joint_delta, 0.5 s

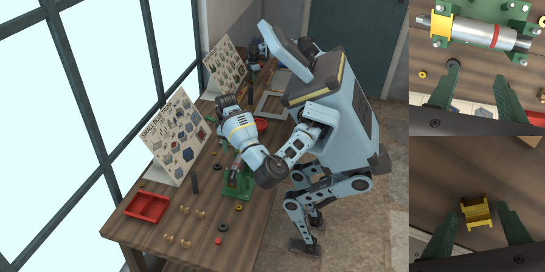R joints 123 70 -93 92 -90 87 159, 517 -469 24, 1 0 -100, -68 74 0, 52. L joints 135 79 -72 120 108 -114 44, 381 401 200, -1 0 -100, 0 100 0, 46. Torso joints 315. Base. Camera 20 1373 1083, 34 -71 -62, -92 -38 -7

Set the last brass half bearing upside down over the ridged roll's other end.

R518501490500509506501467 B500500500
